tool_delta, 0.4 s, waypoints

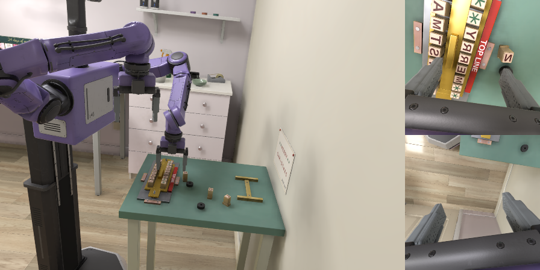R -161 293 819, 0 100 0, 96 0 28, 94. L -70 592 1091, 0 100 0, 100 0 3, 94. Base. Camera 666, 4 38 93, 100 -10 0

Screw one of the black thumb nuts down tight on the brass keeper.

R499501500500500500500 L478578513500500482500 B500500500
